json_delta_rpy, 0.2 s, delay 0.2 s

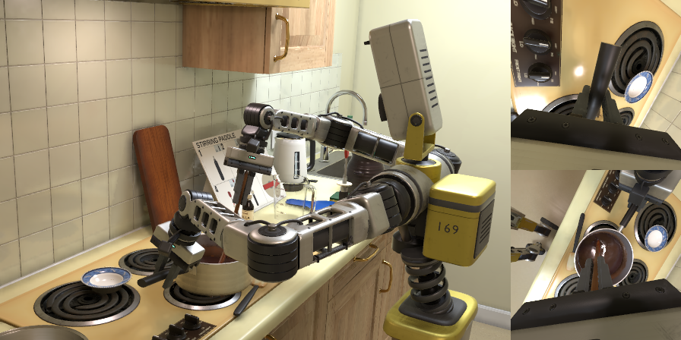R 409 187 239, 3 30 -95, 69 69 24, 9. L 465 402 93, 41 4 -91, 91 2 42, 23. Base. Camera -375 1341 673, 52 -81 -25, -83 -55 4

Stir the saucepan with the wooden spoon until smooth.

{"right": {"position": {"x": 20.4, "y": -14.2, "z": -0.9}, "rotation": {"roll": -1.2, "pitch": -1.7, "yaw": -0.6}, "grip": 0.00}, "left": {"grip": 0.16}}
